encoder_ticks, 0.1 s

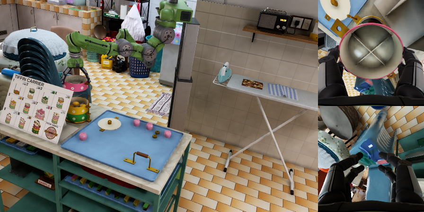R joints 9 13 -14 137 131 133 3, 517 -265 992, 51 -9 -85, -39 86 -33, 35, tips 18 -26 147, 18 25 146, -18 25 146, -18 -26 146. L joints 28 44 47 17 129 137 -58, 599 475 1063, 0 -1 -100, 93 38 0, 126, tips 19 75 145, 18 -75 145, -18 -75 146, -18 75 145. Torso joints 756. Base. Camera 189 2063 1761, -6 -89 -46, -99 1 11
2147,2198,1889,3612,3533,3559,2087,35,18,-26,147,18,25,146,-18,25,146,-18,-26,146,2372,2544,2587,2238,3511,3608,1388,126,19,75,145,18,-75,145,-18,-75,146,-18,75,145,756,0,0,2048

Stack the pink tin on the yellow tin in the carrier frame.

2147,2198,1889,3613,3533,3559,2087,36,18,-26,147,18,26,146,-18,26,146,-18,-26,146,2390,2543,2570,2246,3524,3591,1383,119,18,63,149,18,-55,151,-18,-54,152,-18,53,151,756,0,0,2048
